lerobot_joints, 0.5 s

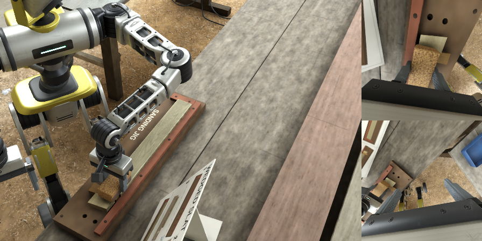R joints 112 41 -99 80 -74 98 -141, 503 -237 1058, 0 0 -100, 0 -100 0, 110. L joints 89 16 -99 87 90 -81 13, 451 24 870, 0 1 -100, -85 -53 0, 51. Torso joints 377. Base. Camera 1164 -173 1848, -61 35 -71, 49 87 1
{"right_j1.pos": 112.5, "right_j2.pos": 40.9, "right_j3.pos": -99.2, "right_j4.pos": 80.2, "right_j5.pos": -74.3, "right_j6.pos": 98.4, "right_j7.pos": -140.9, "right_grip.pos": 100, "left_j1.pos": 89.3, "left_j2.pos": 15.9, "left_j3.pos": -98.9, "left_j4.pos": 87.2, "left_j5.pos": 89.8, "left_j6.pos": -81.4, "left_j7.pos": 13.3, "left_grip.pos": 46, "t1.pos": 376.6, "forward.pos": 0.0, "left.pos": 0.0, "turn_left.pos": 0.0}

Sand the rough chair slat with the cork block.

{"right_j1.pos": 112.5, "right_j2.pos": 40.7, "right_j3.pos": -99.2, "right_j4.pos": 80.1, "right_j5.pos": -74.3, "right_j6.pos": 98.4, "right_j7.pos": -140.9, "right_grip.pos": 100, "left_j1.pos": 88.6, "left_j2.pos": 17.3, "left_j3.pos": -98.7, "left_j4.pos": 88.9, "left_j5.pos": 88.7, "left_j6.pos": -80.9, "left_j7.pos": 13.9, "left_grip.pos": 37, "t1.pos": 376.2, "forward.pos": -0.1, "left.pos": 0.0, "turn_left.pos": 0.0}
